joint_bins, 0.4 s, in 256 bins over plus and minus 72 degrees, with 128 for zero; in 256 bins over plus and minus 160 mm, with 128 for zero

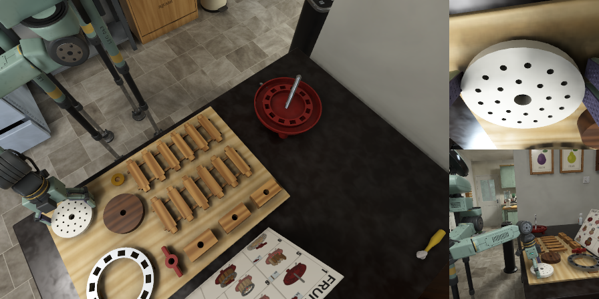R joints 104 82 -83 120 -101 87 -153, 588 -308 781, 25 -6 -97, 21 98 -1, 116. Torso joints 589. Base. Camera 999 -46 1551, -30 28 -91, 67 74 0

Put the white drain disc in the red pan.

120 136 138 135 138 134 142 226 128 128 128 128
